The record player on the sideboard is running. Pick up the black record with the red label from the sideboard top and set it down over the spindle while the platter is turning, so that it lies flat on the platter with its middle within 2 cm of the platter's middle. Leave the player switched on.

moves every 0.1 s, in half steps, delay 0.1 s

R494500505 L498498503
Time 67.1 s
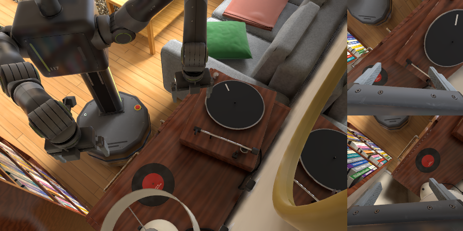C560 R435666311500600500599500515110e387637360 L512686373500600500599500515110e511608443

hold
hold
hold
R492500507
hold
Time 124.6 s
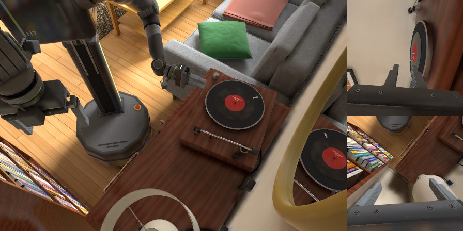C560 R435620311500600500599500515110e387591360 L530717411591508458493600504030e466686500

hold
hold
hold
hold
hold
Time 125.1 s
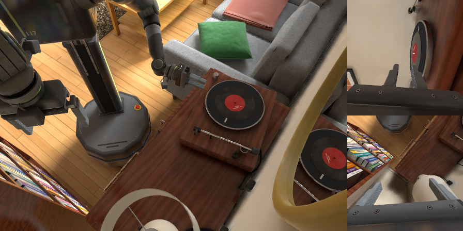C560 R435620311500600500599500515110e387591360 L530717411591508458493600504030e466686500

hold
hold
hold
hold
hold
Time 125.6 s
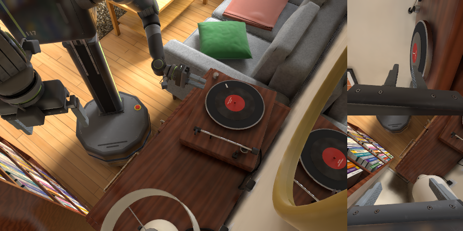C560 R435620311500600500599500515110e387591360 L530717411591508458493600504030e466686500

hold
hold
hold
hold
hold
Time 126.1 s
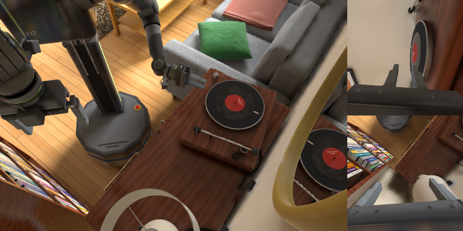C560 R435620311500600500599500515110e387591360 L530717411591508458493600504030e466686500

hold
hold
hold
hold
hold
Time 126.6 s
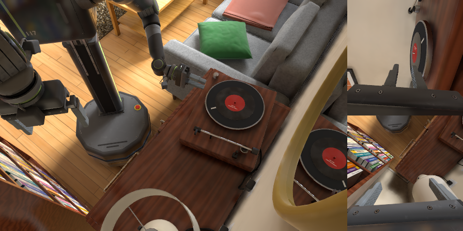C560 R435620311500600500599500515110e387591360 L530717411591508458493600504030e466686500

hold
hold
hold
hold
hold
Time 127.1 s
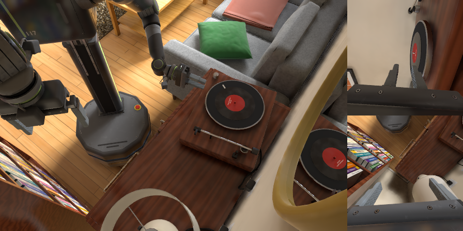C560 R435620311500600500599500515110e387591360 L530717411591508458493600504030e466686500

done
